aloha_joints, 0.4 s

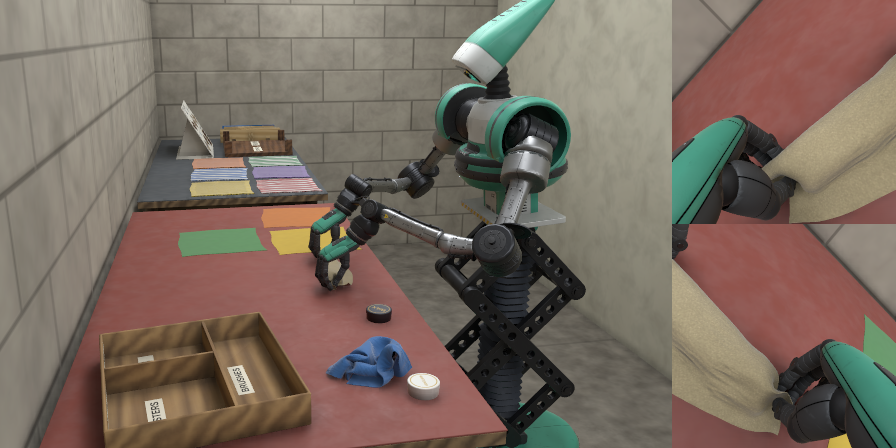R joints 24 37 -41 113 18 -70 39, 475 -119 16, 0 1 -100, 98 18 1, 0, tips 16 46 121, 22 60 125, 4 57 125, -13 54 122, -28 56 109. L joints 30 33 -48 109 16 -72 43, 486 92 14, 0 1 -100, -99 17 0, 0, tips 15 -44 122, 20 -59 125, 4 -58 124, -13 -55 122, -27 -57 110. Torso joints 278. Base. Camera 741 1686 641, -16 -95 -28, -99 16 0
[0.532, 0.582, -0.835, 1.905, 0.282, -1.262, 0.748, 0.00, 0.015, -0.044, 0.122, 0.020, -0.059, 0.125, 0.004, -0.058, 0.124, -0.013, -0.055, 0.122, -0.027, -0.057, 0.110, 0.422, 0.638, -0.716, 1.973, 0.319, -1.227, 0.674, 0.00, 0.016, 0.046, 0.121, 0.022, 0.060, 0.125, 0.004, 0.057, 0.125, -0.013, 0.054, 0.122, -0.028, 0.056, 0.109, 0.278, 0.000, 0.000, 0.000]

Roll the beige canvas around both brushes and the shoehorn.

[0.536, 0.582, -0.833, 1.911, 0.283, -1.269, 0.747, 0.00, 0.018, -0.064, 0.113, 0.020, -0.044, 0.120, 0.005, -0.050, 0.122, -0.013, -0.054, 0.122, -0.027, -0.055, 0.110, 0.422, 0.640, -0.714, 1.982, 0.314, -1.230, 0.678, 0.00, 0.018, 0.063, 0.113, 0.020, 0.043, 0.120, 0.005, 0.051, 0.122, -0.013, 0.053, 0.122, -0.028, 0.055, 0.109, 0.278, 0.000, 0.000, 0.000]
